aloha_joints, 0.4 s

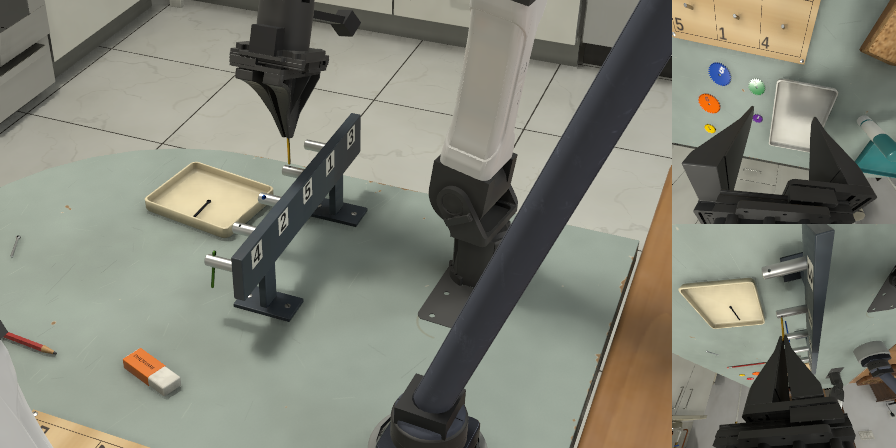R joints -6 -7 110 81 68 -100, 292 -303 120, -3 37 -93, -100 -6 1, 3. L joints -2 26 76 80 85 0, 397 294 109, -3 -9 -100, -3 100 -9, 75. Camera -222 607 727, 37 -73 -58, -90 -44 -1
[-0.027, 0.455, 1.320, 1.396, 1.482, 0.005, 1.00, -0.110, -0.117, 1.923, 1.408, 1.195, -1.750, 0.04]

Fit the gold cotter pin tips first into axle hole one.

[-0.027, 0.455, 1.320, 1.396, 1.481, 0.005, 1.00, -0.111, -0.101, 1.923, 1.410, 1.194, -1.752, 0.00]
